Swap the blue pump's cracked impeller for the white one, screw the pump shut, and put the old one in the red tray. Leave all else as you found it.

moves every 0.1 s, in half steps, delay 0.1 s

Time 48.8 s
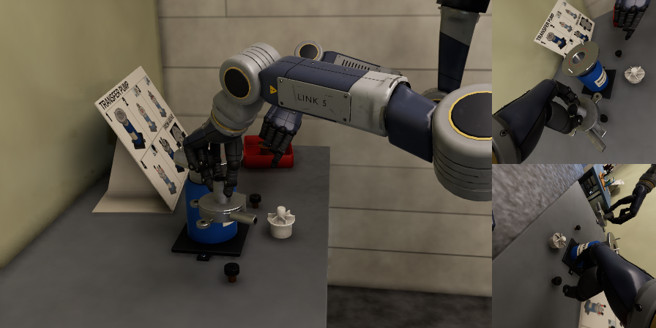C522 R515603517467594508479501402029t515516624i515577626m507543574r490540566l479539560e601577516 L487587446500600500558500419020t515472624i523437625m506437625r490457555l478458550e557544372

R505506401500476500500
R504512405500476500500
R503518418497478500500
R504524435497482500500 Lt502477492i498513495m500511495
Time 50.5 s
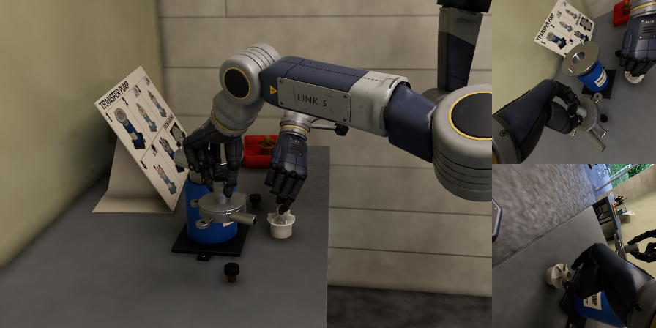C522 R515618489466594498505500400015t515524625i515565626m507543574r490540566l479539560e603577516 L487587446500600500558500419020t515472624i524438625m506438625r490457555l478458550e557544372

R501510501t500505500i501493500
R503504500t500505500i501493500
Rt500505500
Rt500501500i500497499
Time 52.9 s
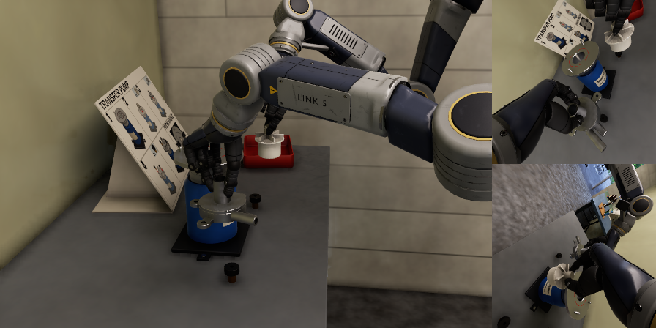C522 R506570488466594500501500400006t516530624i517557626m507545563r490542556l478542551e578568508 L487587446500600500558500419020t516472624i524438625m506438625r490457555l478458550e557544372

R435428496500502500500e419442481
R422448495500504500500
R415476494
R415502494499502501500
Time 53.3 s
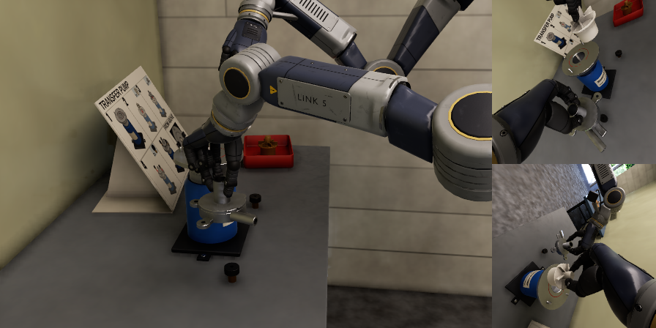C522 R492559487467594500499500400006t516530624i517557626m507545563r490542556l478542551e565558506 L486587446500600500558500419020t515472624i524438625m506438625r490457555l478458550e557544372

R435520496
R462530500500502503500
R484532499
R499530501
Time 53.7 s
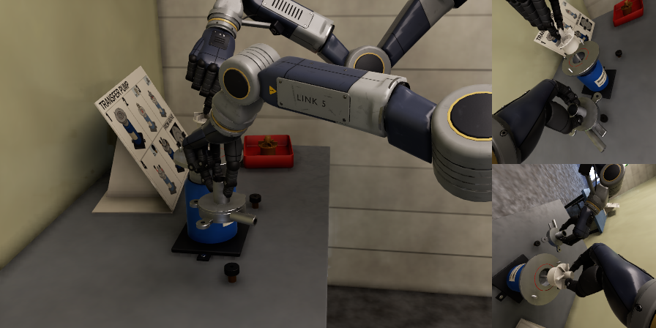C522 R479564486467594501498500400006t516530624i517557626m507545563r490542556l478542551e558552507 L486587446500600500558500419020t515472624i524438625m506438625r490457555l478458550e557544372

R504518501
hold
hold
hold
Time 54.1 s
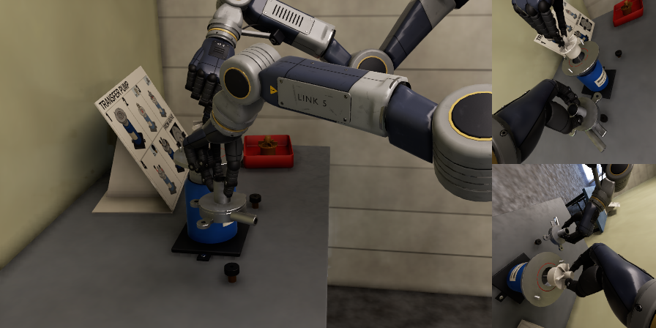C522 R479567486466594501498500400006t516530624i517557626m507545563r490542556l478542551e560554507 L486587446500600500558500419020t515472624i524438625m506438625r490457555l478458550e557544372

R503500503
R503504503
R501506501
R503508500
R504508501
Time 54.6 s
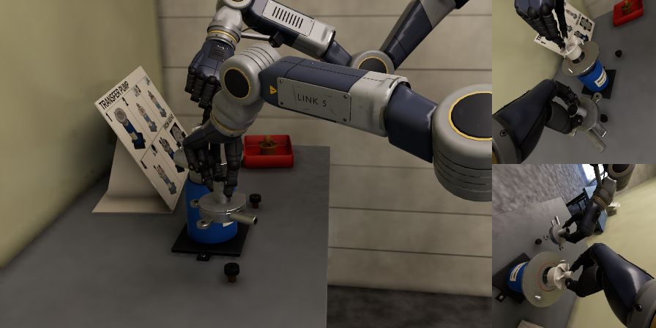C522 R478569486466594501498500400006t516530624i517557626m507545563r490542556l478542551e560554507 L487587446500600500558500419020t515472624i524438625m506438625r490457555l478458550e557544372

R504508501
R503508503
R503508503
R503508503
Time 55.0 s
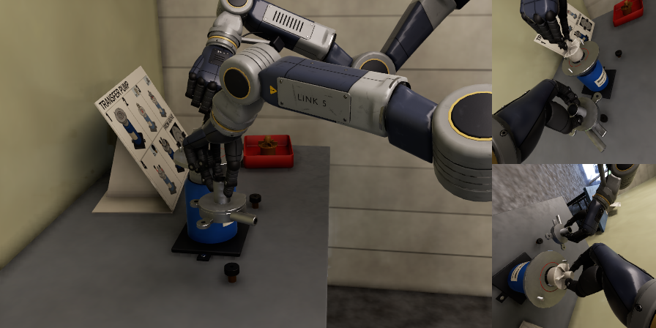C522 R479571486466594501498500400006t516530624i517557626m507545563r490542556l478542551e561555507 L487587446500600500558500419020t515472624i524438625m506438625r490457555l478458550e557544372

R504508501
R504508501
R503506500
R501508501
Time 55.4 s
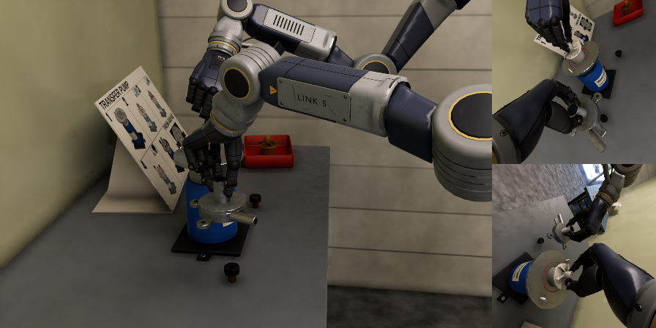C522 R479574486466594501498500400006t516530624i517557626m507545563r490542556l478542551e562556508 L487587446500600500558500419020t515472624i524438625m506438625r490457555l478458550e557544372

R503508503
R504508501
R504508501
R504508501
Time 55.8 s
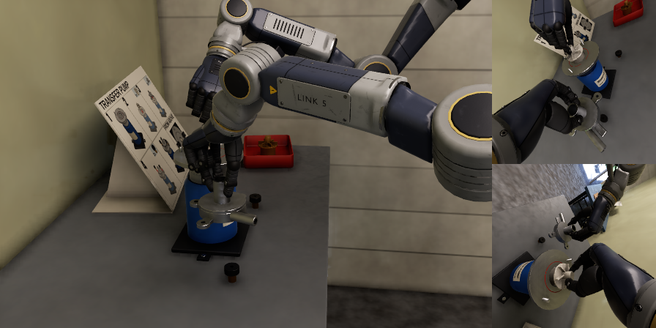C522 R479576486466594501498500400006t516530624i517557626m507545563r490542556l478542551e563557508 L486587446500600500558500419020t515472624i524438625m506438625r490457555l478458550e557544372

R503508503
R501508501
R503508500
R504508501
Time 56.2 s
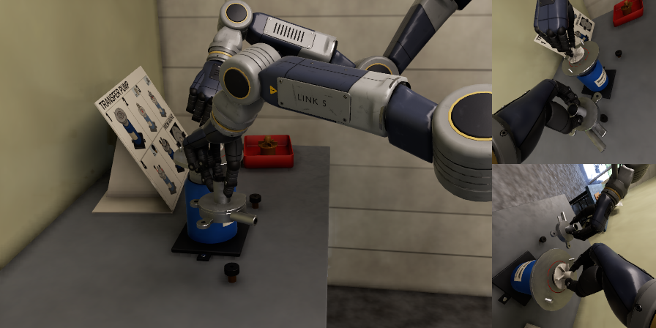C522 R478578486466594501498500400006t516530624i517557626m507545563r490542556l478542551e563557508 L487587446500600500558500419020t515472624i524438625m506438625r490457555l478458550e557544372

R504508501
hold
R501500501
hold
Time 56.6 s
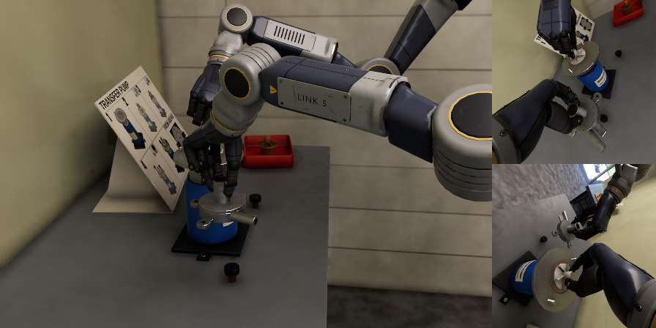C522 R479580486466594501498500400007t516529624i517557626m507545563r490542556l478542551e564558508 L487587446500600500558500419020t515472624i524438625m506438625r490457555l478458550e557544372

R504500501
R504500501
hold
Rt501506499i500494498 L503490503
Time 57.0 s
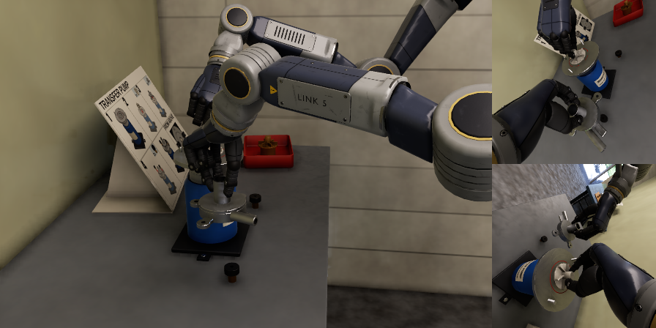C522 R479580486466594501498500400007t516529624i517557626m507545563r490542556l478542551e564558508 L487587446500600500558500419020t515472624i524438625m506438625r490457555l478458550e557544372

Rt500501500i500501500 L503478503499498501500
R503498500t500499500i500502500 L502464507499494501500
Rt500498500i500503500 L499452516500492500500
R501490501t500497500i500503500 L497442527500490500500
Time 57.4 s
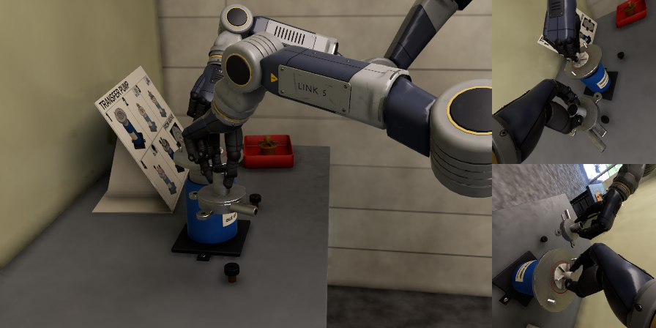C522 R479580486466594501498500400010t515527625i517559626m507545563r490542556l478542551e564558508 L486580447500600500561500421020t515472624i524438625m506438625r490457555l478458550e555542372

R503474503500502500500t500493500i499511500m500500502r500499502l500499501 L495434537500488500500e462466514
R509458514497508497500t500485500i499518500m500497504r500497503l501497503 L494434547500488500500e455462521
R522450532496518493500t500485500i499519500m500499507r500499506l501498505 L493438554500488500500e453462530
R537458554495528490500t500492500m499500506r500500504e508508500 L492446561500488500500e453464538
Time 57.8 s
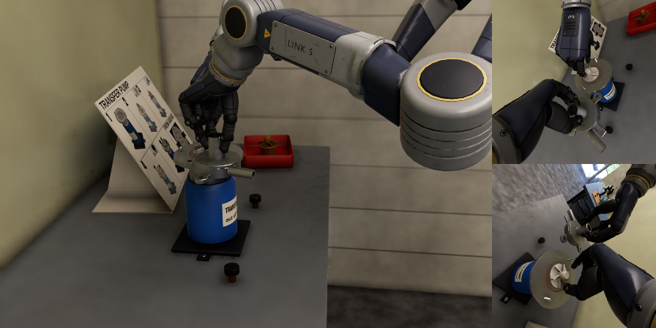C522 R481572489468595502491499400031t515514625i515576626m507543567r490540560l479539554e563557508 L484567457500600500568500427020t515472624i524438625m506438625r490457555l478458550e546534376

R549478573494532489500t500499500m499501506r500499503l500500502 L489450564499486501500t501477492
R553504580494534489500m500500504r500500502l500500502 L489456567500486500500
R553528580495534487500m500500503r500500502 L489462570500488500500
R549548571494534486500r500500502l500500502 L490474572500488500500
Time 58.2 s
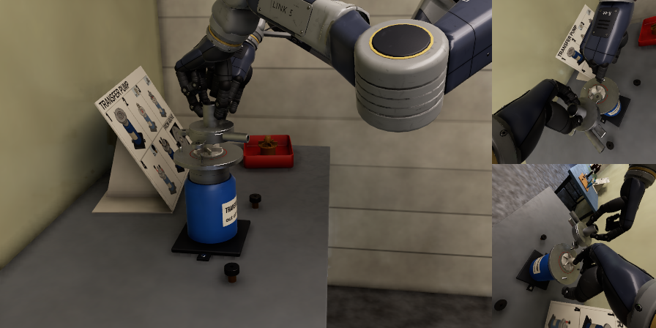C522 R492573505477597504466496406035t515512625i515582626m506543574r490540563l478539557e570563511 L481558471500600500575500434020t514472624i524438625m506438625r490457555l478458550e537527387

R542564564493534487500r500500502 L488484571499488501500e468476563
R534576551494534489500l500500502 L489500564500488503500e476484557
R528586540495534487500r500500501 L492518550501490501500e487500546
R521592530495534487500 L497532530500492500500e495510531
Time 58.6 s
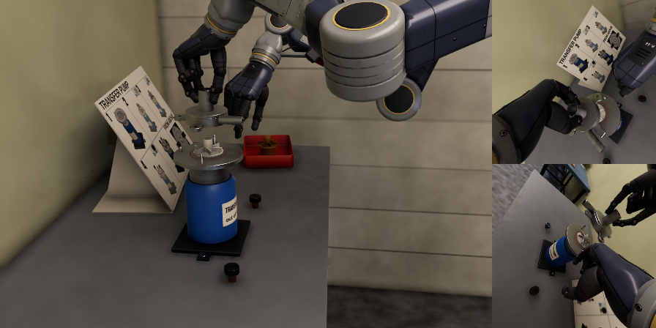C522 R499589517488599504442496418035t515512625i515582626m506543574r490540565l478539559e582571513 L479559485500600500580500441020t514472624i524438625m506438625r490457555l478458550e532525399

R515596522494534489500 L500534514500494500500e502514516
R512596514494534489500 L502528504501496501500t504477493e503512506
R509594508494534489500 L503522500
R504580504497526492500 L503514497
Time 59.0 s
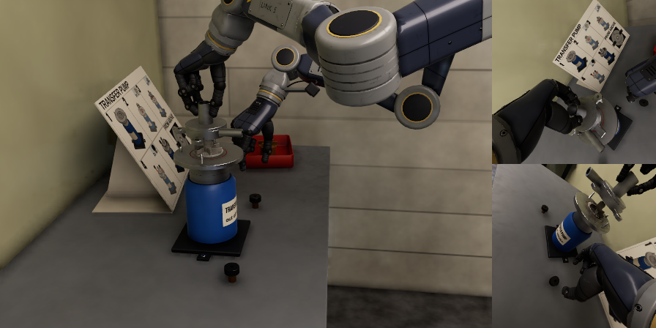C522 R502608521497600501425498434035t515512625i515582626m506543574r490540566l478539559e589574513 L478566487500600500582500443020t514472624i524438625m506438625r490457555l478458550e532527401

R501556501498514496500
R501532501499508499500 L503496500
R503512500
R504502498501500501500
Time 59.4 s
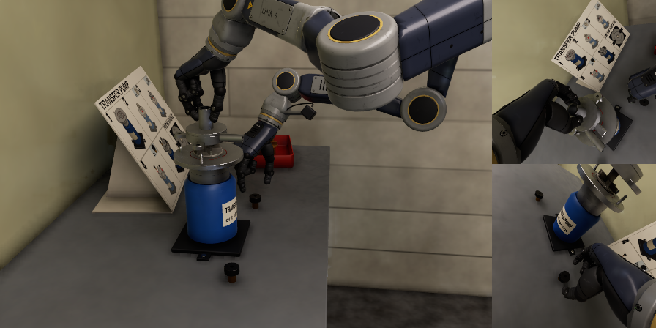C522 R502619521501600499418500442035t515512625i515582626m506543574r490540566l478539559e593575513 L478567487500600500582500443020t515472624i524438625m506438625r490457555l478458550e532528401

R501498499
hold
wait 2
R501498499 L503496497
L501496496
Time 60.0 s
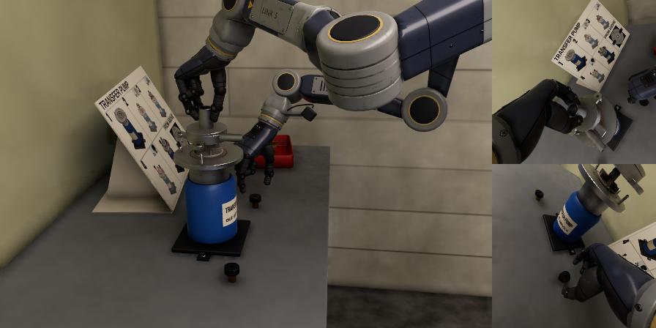C522 R502619521500600500418500442035t515512625i515582626m506543574r490540566l478539559e593575513 L478567487500600500582500443020t515472624i524438625m506438625r490457555l478458550e533528401

hold
hold
hold
L504496501499496499500
L506498500496488499500
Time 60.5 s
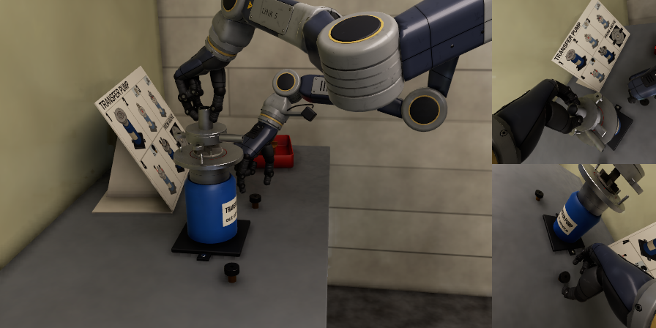C522 R502619521500600500418500442035t515512625i515582626m506543574r490540566l478539559e593575513 L478567487500600500582500443020t515472624i524438625m506438625r490457555l478458550e532528401

L506500500496488499500
L504502501
L503504500
L503506500
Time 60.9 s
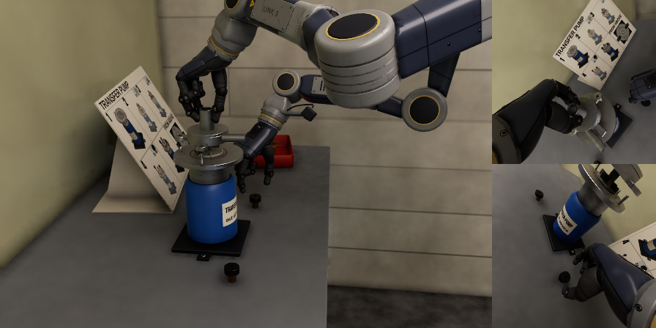C522 R502619521500600500418500442035t515512625i515582626m506543574r490540566l478539559e593575513 L479568487501600498586498449020t515472624i524438625m506438625r490457555l478458550e532528402

L501506499
L503506500
L504506498
L504506498
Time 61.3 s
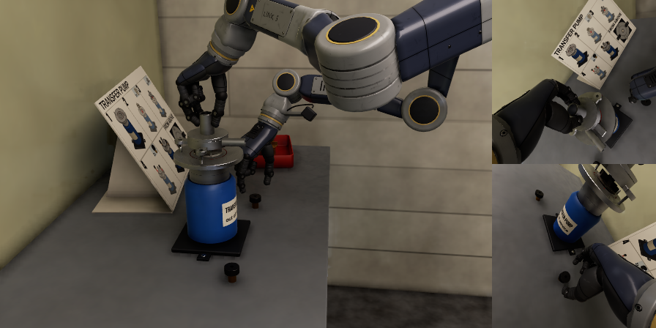C522 R502619521500600500418500442035t515512625i515582626m506543574r490540566l478539559e593575513 L478570487501600498586498449020t515472624i524438625m506438625r490457555l478458550e532529403

L503506500
L503506500
L503506500
L501504499
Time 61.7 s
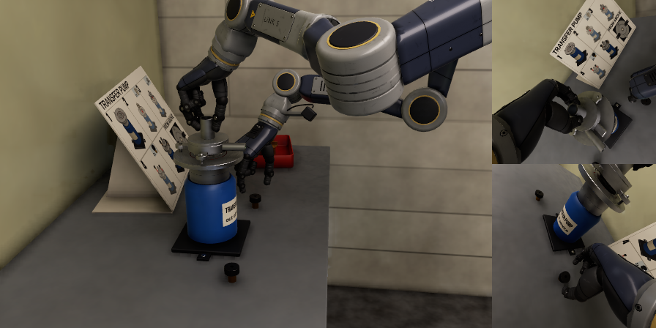C522 R502619521500600500418500442035t515512625i515582626m506543574r490540566l478539559e593575513 L479573487501600498586498449020t515472624i524438625m506438625r490457555l478458550e533530402

L501504499
L503506500
L503504500
hold
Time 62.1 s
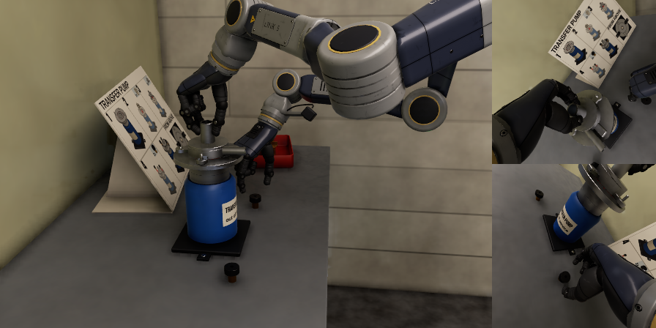C522 R502619521500600500418500442035t515512625i515582626m506543574r490540566l478539559e593575513 L479575487501600498586498449020t515472624i524438625m506438625r490457555l478458550e533531403

hold
L503500500t501487497i499506498m500505498
L503498500t501500500i500501500m500501500
Lt500501500i500498500m500498500
Lt500502500i500497500m500497500
L503492500t500503500i500496500m500496500
L503482500t500507499i500492500m500492500r500501502l500501501
L503472500t500509499i500489500m500489500r500502506l501502505
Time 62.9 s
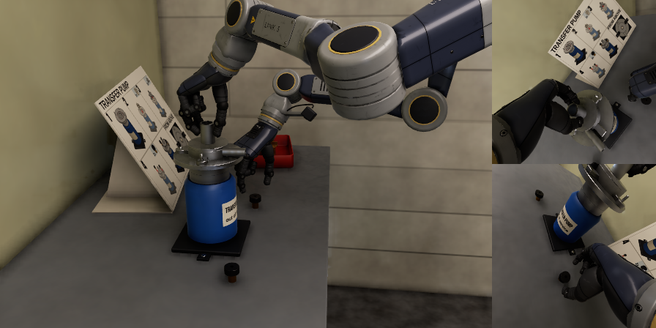C522 R502619521500600500418500442035t515512625i515582626m506543574r490540566l478539559e593575513 L479574487501600498586498449028t515476625i524434625m506433625r490457555l478458550e533531403

L503466500t500507500r500501505l501501504e493480499
L501468499t500503500r500501503l501502504
L501474499r500501505l500501504
L503484500l500501504
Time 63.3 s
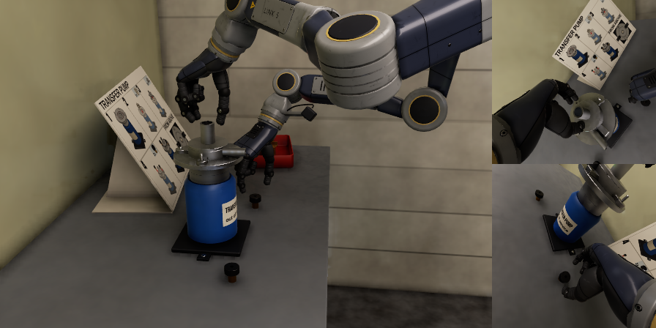C522 R502619521500600500418500442035t515512625i515582626m506543574r490540566l478539559e593575513 L479567487501600498586498449046t515484624i524424625m506423625r490459561l479461556e532527402

L503494500r500500504l500499503
Ll501500502
hold
Li500499500
Lt500503501i499495501m500504498
Lt500511502i497486502m499520488
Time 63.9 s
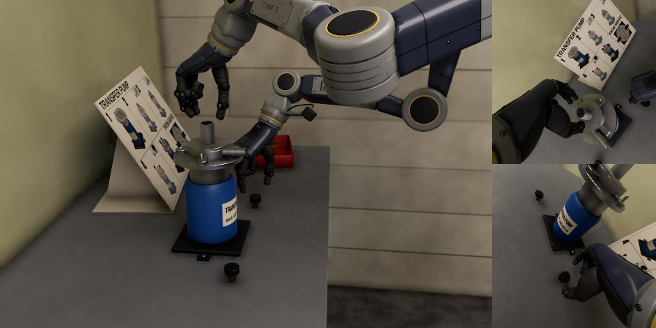C522 R502619521500600500418500442035t515512625i515582626m506543574r490540566l478539559e593575513 L479566487501600498586498449046t515484624i524423625m506423625r490460566l479461560e532527403

Lt500521500i494478500m499527472
Lt501523498i494478497m501526459
Lt501517497i495486497m501512465
Lm501502483
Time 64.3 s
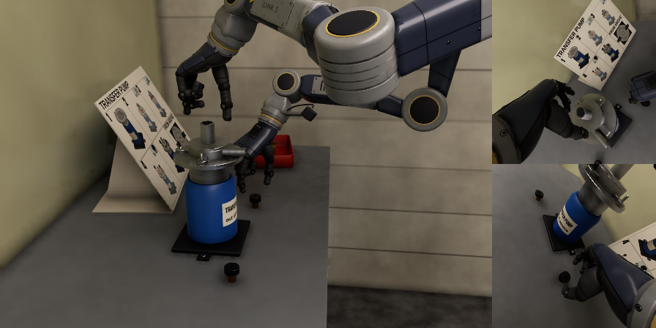C522 R502619521500600500418500442035t515512625i515582626m506543574r490540566l478539559e593575513 L479566487501600498586498449062t515504625i519401625m505452595r490460566l479461560e532527403

Lm501501494
Lt500501500m500501497
hold
hold
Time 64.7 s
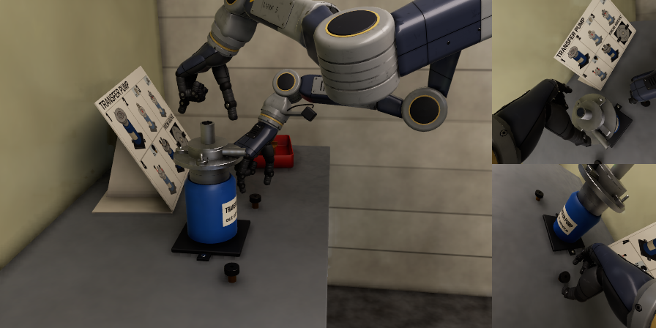C522 R502619521500600500418500442035t515512625i515582626m506543574r490540566l478539559e593575513 L479566487501600498586498449072t515512623i516394624m506456576r490460566l479461560e532527403

L504484490500502500500t500491501i500504501
L509472476500506500500t500488502i500511502
L517476450501508501500t499487501i499512501
L523492426501510501500t499488500i499513500e525510430
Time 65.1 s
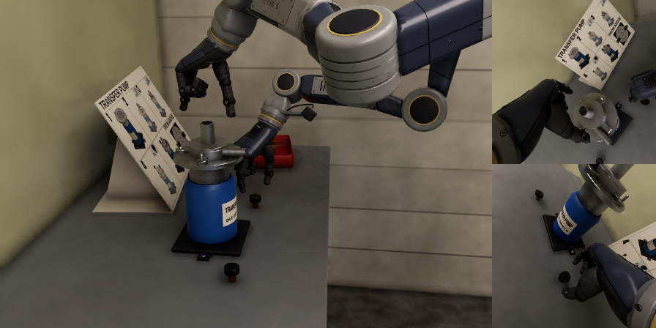C522 R502619521500600500418500442035t515512625i515582626m506543574r490540566l478539559e593575513 L480563483501600498584498446058t515503625i516403626m506456575r490460566l479461560e533527397

R503498497 L524514413500512500500t500490500i500511500e536520421
L524536413500512500500t500498500i500501500e547534426
L523554423501512499500t501493500i501508500m500500499r500500499l500500499e555542436
L521566431501514499500t500498500i500503500r500500501e556542446
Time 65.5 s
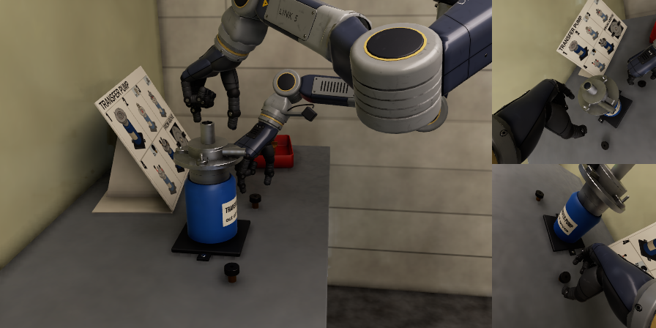C522 R502619521500600500418500442035t515512625i515582626m506543574r490540566l478539559e593575513 L484567465500600499579500439044t515493625i515413626m506456575r490460566l479461560e543534380

L519576441500514500500t500497500i500504500r500500501e555544459
L517582450500512500500i500503500r500500501e553542470
L513588460500512500500t501489499i501513499m500500499r500500498l500499499e548540482
L510592466500512500500t500499500i500501500m500500501r500500499l500500501e541538492
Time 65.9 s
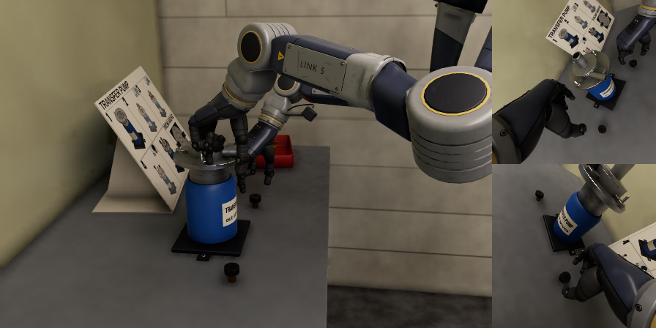C522 R502619521500600500418500442035t515512625i515582626m506543574r490540566l478539559e593575513 L488583454500600499574499432038t515490625i515418626m506456574r490460567l479461559e553541374

L509596476500512500500t500501500m500500501l500500501e534534499
L508596483500512500500r500500501e524530506
L505592489501512501500e517528514
L504584493501510501500e512526517
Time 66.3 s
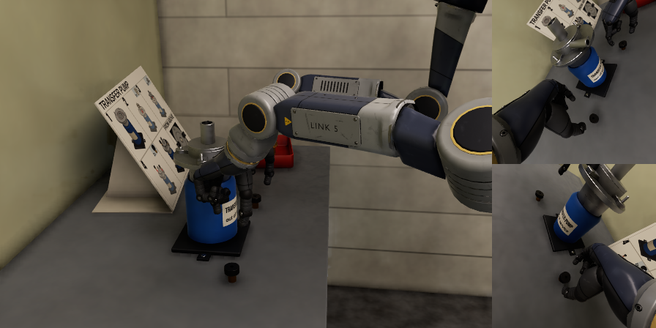C522 R502619521500600500418500442035t515512625i515582626m506543574r490540566l478539559e593575513 L490606447500600500566500425035t515488625i515419626m506456574r490460566l478461560e562550374

L503564497500508500500
L503542500
L501520501
hold
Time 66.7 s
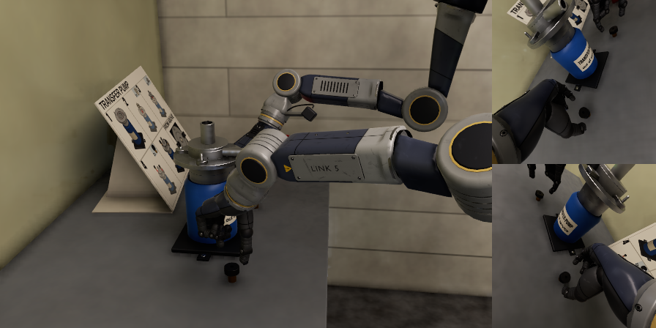C522 R502619521500600500418500442035t515512625i515582626m506543574r490540566l478539559e593575513 L490619447501600500562500422035t515488625i515419626m506456574r490460566l478461560e563553376

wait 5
L501498501
hold
hold
R501506501t500504500i500496500 L499504501t500494500i500504500
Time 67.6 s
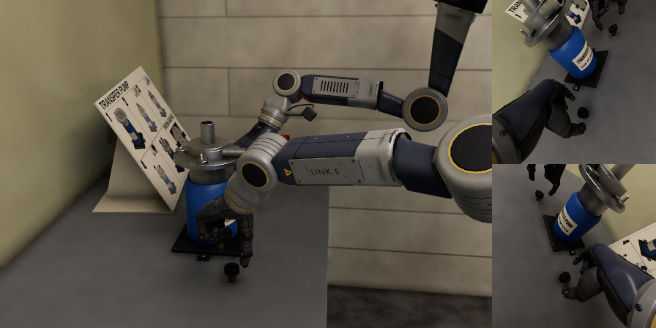C522 R502619521500600500418500442035t515512625i515582626m506543574r490540566l478539559e593575513 L490619447500600500562500422035t515488625i515419626m506456574r490460566l478461560e563553376

R499512501t500505500i500495500 L499512501i500505500
R499518501i500495500 L500518503t500494500i500505500
R501522501t500504500i500494500 L501522501t500495500i500505500
R501524501t500504500i500494500 L503522503t500496500i500505500
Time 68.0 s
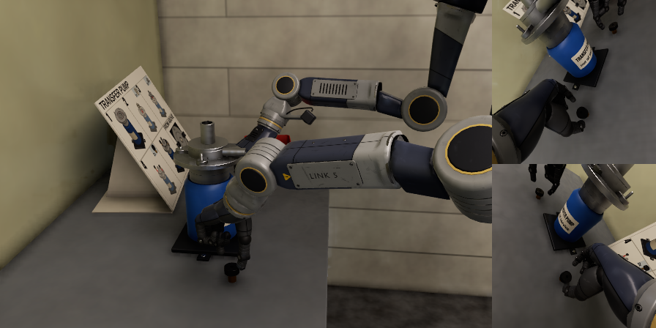C522 R501623521500600500418500442028t515517625i515577626m506543574r490540566l478539559e593575513 L489623447500600500562500422027t515482625i515424626m506456574r490460566l478461560e562554378

R503522500t500504500i500494500 L503520500t500496500i500505500
R503514500t500505500i500494500 L503516500t500495500i500505500
R503510500t500505500i500494500 L503510500t500495500i500505500
Rt500505500i500494500 L501504501t500495500i500506500
